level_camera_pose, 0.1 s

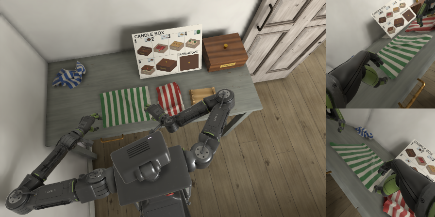R -97 1154 415, -28 94 19, -54 -31 78, 42, tips 14 18 124, 24 75 125, 6 75 125, -10 40 66, -21 39 60. L -396 1153 361, 24 93 26, -22 32 -92, 42, tips 15 -18 125, 24 -75 125, 6 -75 125, -10 -40 66, -21 -40 59. Base. Camera 2052, -2 93 36, 100 2 0
R476788354472594519446469578042t500500500i500500500m500500500r500500500l500500500 L401788340524593526478532408042t500500500i500500500m500500500r500500500l500500500 B500500500

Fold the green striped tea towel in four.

R476787354473595517444470577042 L401787340523594524475530408042l499500499
